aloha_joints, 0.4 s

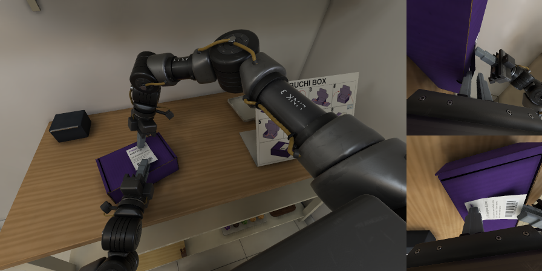R joints 98 3 -112 65 -56 28 58, 611 1 90, -6 34 -94, -98 -18 0, 0. L joints 31 19 -88 118 64 -37 -82, 509 3 95, 91 -42 -7, 9 2 100, 13. Torso joints 747. Base. Head -24 46. Camera 123 -33 584, 64 -28 -72, -40 -91 0
[0.543, 0.333, -1.535, 2.064, 1.116, -0.646, -1.424, 0.12, 1.705, 0.061, -1.959, 1.129, -0.970, 0.481, 1.018, 0.00, 0.747, 0.000, 0.000, 0.000, -0.417, 0.803]

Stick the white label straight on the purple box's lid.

[0.451, 0.291, -1.525, 2.140, 1.188, -0.614, -1.594, 0.12, 1.699, 0.057, -1.964, 1.121, -0.968, 0.482, 1.014, 0.00, 0.747, 0.000, 0.000, 0.000, -0.414, 0.802]
